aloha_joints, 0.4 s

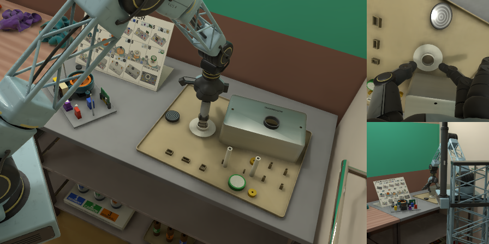R joints -8 43 10 96 -10 41 -33, 740 184 931, 0 0 -100, 56 83 0, 54, tips 0 -40 176, 30 125 157, 0 38 178, -30 122 159. Torso joints 552. Base. Camera 196 -561 1823, 37 59 -72, 89 -44 9
[-0.146, 0.754, 0.167, 1.681, -0.176, 0.724, -0.570, 0.35, 0.000, -0.040, 0.176, 0.030, 0.125, 0.157, 0.000, 0.038, 0.178, -0.030, 0.122, 0.159, 0.552, 0.000, 0.000, 0.000]

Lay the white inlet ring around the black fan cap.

[-0.140, 0.772, 0.169, 1.672, -0.183, 0.715, -0.588, 0.35, 0.000, -0.040, 0.176, 0.030, 0.125, 0.157, 0.000, 0.038, 0.178, -0.030, 0.126, 0.156, 0.552, 0.000, 0.000, 0.000]
